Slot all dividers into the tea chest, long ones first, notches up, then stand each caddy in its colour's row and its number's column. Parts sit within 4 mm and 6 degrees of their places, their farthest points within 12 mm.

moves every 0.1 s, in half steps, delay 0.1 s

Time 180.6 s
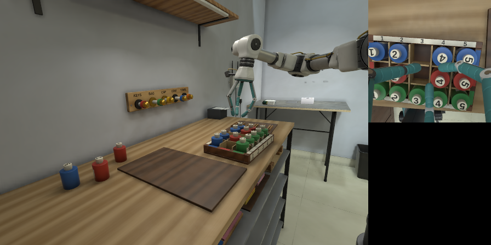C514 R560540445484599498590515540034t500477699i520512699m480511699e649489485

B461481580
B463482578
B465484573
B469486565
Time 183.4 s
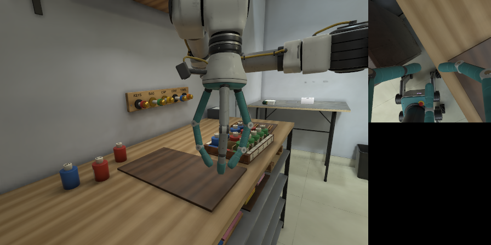C514 R518540328493599486515515598034t500477699i520512699m480511699e532489424

hold
R485500511
R462500523
R430504543502500500500
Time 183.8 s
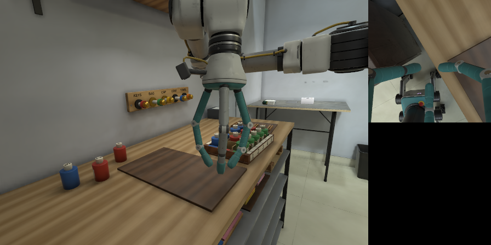C514 R517540328493599486515515598034t500477699i520512699m480511699e532489424

R407506557504500502500
R390508568506500502500
R382508571508500503500
R380510575508500503500
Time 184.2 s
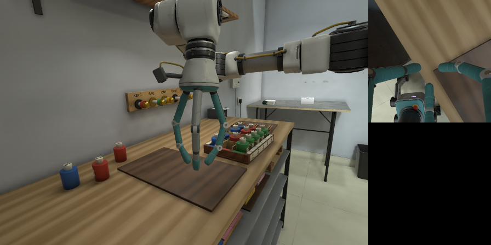C514 R505541335493599487515514598034t500477699i520512699m480511699e534489428

R378510575508502503500
R378510575508502503500
R378510575508502503500
R380510575508500503500
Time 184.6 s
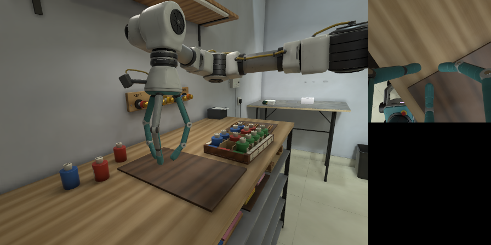C514 R485543347493599491515510598034t500477699i520512699m480511699e535490429

R380510575508500505500
R380508575508500505500e484494475
R378508575508500505500e479492466
R378508573508500505500
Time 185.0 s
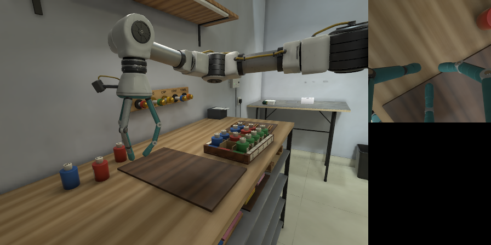C514 R466545360492600494515507599034t500477699i520512699m480511699e533490426

R378508575508500505500
R380508573508500505500
R386508569
R405506559506500502500
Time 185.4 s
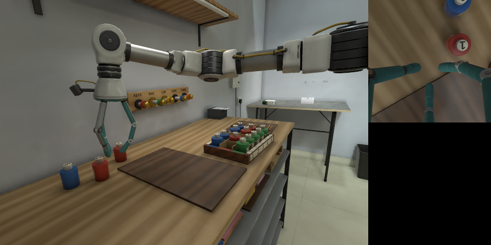C514 R446547371491600498515503599034t500477699i520512699m480511699e529488418

R426504546
R456502529
hold
hold
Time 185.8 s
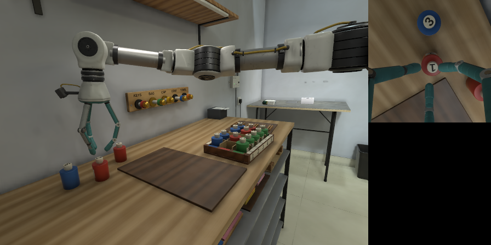C514 R432549380491600500515502599034t500477699i520512699m480511699e524486408

R502496500
hold
hold
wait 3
R506496498
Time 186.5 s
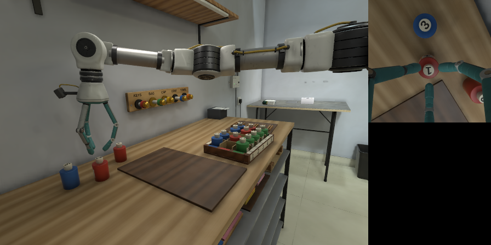C514 R431549380490600500515501599034t500477699i520512699m480511699e524486407

hold
hold
hold
R502516500499500490500
R502536502499500482500t500502500i498499500m502499500
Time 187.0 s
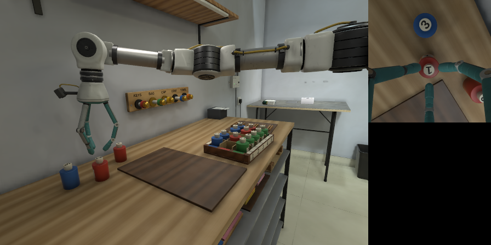C514 R431549380490600500515501599034t500477699i520512699m480511699e524486408

R502548500500502480500t500505500i496498500m504498500
R504546500i496498500m504498500
R506530500t500505500i496497500m504498500
R508518501500500500500t500504500i496497500m504498500
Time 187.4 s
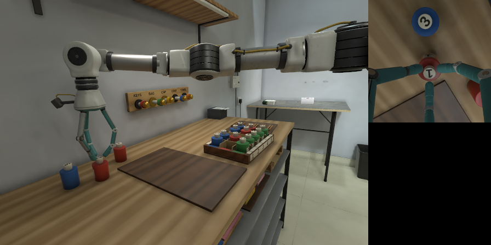C514 R431555380500600500516500599026t500481699i517510699m483509699e521486398

Rt500504500i496498500m504498500
Rt500501500i496498500m500501500
Rt500503499i495497498m505497498
R506494500t500508497i489494496m511493496
